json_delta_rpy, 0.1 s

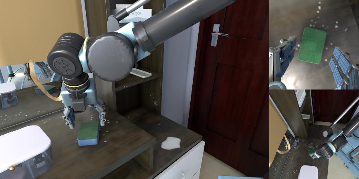R 336 659 240, 39 9 -92, 23 -97 0, 83. Camera -148 455 557, 91 9 -40, 9 -100 -2

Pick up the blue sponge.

{"arm": {"position": {"x": 2.3, "y": 1.7, "z": -8.0}}}
